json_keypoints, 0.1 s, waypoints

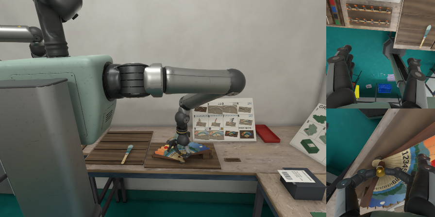R 349 -383 46, 4 3 -100, 72 69 5, 13, tips 0 -17 128, 23 87 141, 0 14 130, -23 83 143. L 418 358 416, -1 0 -100, 0 -100 0, 126, tips 0 76 145, 23 -74 147, 0 -74 147, -23 -74 147. Base. Camera -510 -392 632, 94 11 -33, 10 -99 -5
{"right": {"points": [344.7, -387.4, 165.5, 337.0, -394.9, 44.9, 361.2, -371.9, 46.5], "thumb": [0.0, -17.1, 128.3], "index": [23.0, 86.9, 140.9], "middle": [0.0, 14.1, 130.2], "ring": [-23.0, 83.2, 142.6]}, "left": {"points": [418.9, 358.5, 536.0, 417.9, 285.1, 416.2, 418.1, 431.2, 415.7], "thumb": [0.0, 75.7, 144.9], "index": [23.0, -74.1, 146.5], "middle": [0.0, -74.1, 146.5], "ring": [-23.0, -74.1, 146.5]}, "base": [0.0, 0.0, 0.000]}

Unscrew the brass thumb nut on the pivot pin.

{"right": {"points": [348.6, -389.3, 165.6, 347.8, -393.5, 45.2, 350.2, -373.3, 46.2], "thumb": [0.0, -11.4, 125.4], "index": [23.0, 84.2, 142.5], "middle": [0.0, 4.8, 125.8], "ring": [-23.0, 78.2, 144.6]}, "left": {"points": [418.3, 358.1, 535.8, 418.1, 285.3, 415.7, 418.1, 431.4, 415.9]}, "base": [-0.2, -0.2, 0.000]}
